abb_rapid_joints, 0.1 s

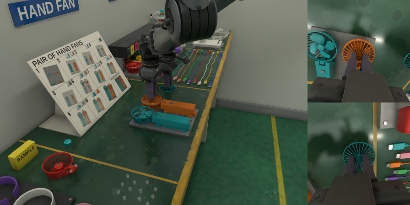R joints -22 20 -15 84 -22 -55 37, 219 -265 24, 0 0 -100, 5 -100 0, 20. L joints -4 -3 -56 72 15 -71 41, 228 -61 71, 0 1 -100, -1 -100 -1, 14. Torso joints 719. Base. Camera -68 736 524, 29 -81 -50, -94 -33 -2
T_ROB_R: MoveAbsJ [-21.6,20.1,-15.0,84.1,-22.3,-55.4,37.4], vmax, fine, tool0;
T_ROB_R: g_MoveTo 19.9;
T_ROB_L: MoveAbsJ [-3.8,-2.6,-56.0,71.5,15.2,-71.2,40.7], vmax, fine, tool0;
T_ROB_L: g_MoveTo 14.2;
Set_torso [718.8];
Set_base [0.0,0.0,0.0];

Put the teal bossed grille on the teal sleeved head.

T_ROB_R: MoveAbsJ [-21.8,20.1,-14.8,84.4,-22.5,-55.5,37.5], vmax, fine, tool0;
T_ROB_R: g_MoveTo 7.6;
T_ROB_L: MoveAbsJ [-3.8,-3.1,-55.5,69.3,14.7,-69.4,40.8], vmax, fine, tool0;
T_ROB_L: g_MoveTo 7.9;
Set_torso [717.8];
Set_base [0.0,0.1,0.0];
